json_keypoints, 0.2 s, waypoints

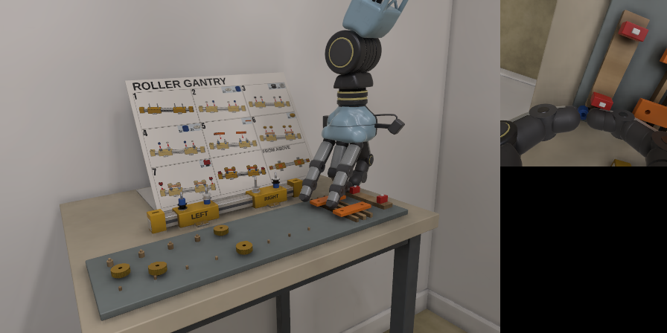R 544 -499 21, 0 0 -100, 55 84 -1, 6, tips 0 -16 158, 30 124 157, 0 13 160, -30 124 157. Camera 618 261 272, 18 -95 -26, -98 -17 -5
{"arm": {"points": [544.9, -498.4, 141.1, 537.3, -509.6, 21.1, 551.4, -488.1, 21.0], "thumb": [0.0, -15.9, 158.0], "index": [30.3, 124.5, 157.0], "middle": [0.0, 13.1, 160.0], "ring": [-30.3, 124.4, 157.0]}}

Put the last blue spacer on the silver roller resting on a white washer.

{"arm": {"points": [544.9, -498.5, 141.0, 538.1, -508.3, 21.1, 550.5, -489.5, 20.9], "thumb": [0.0, -14.9, 157.8], "index": [30.3, 122.5, 159.0], "middle": [0.0, 10.0, 159.3], "ring": [-30.3, 122.5, 158.9]}}
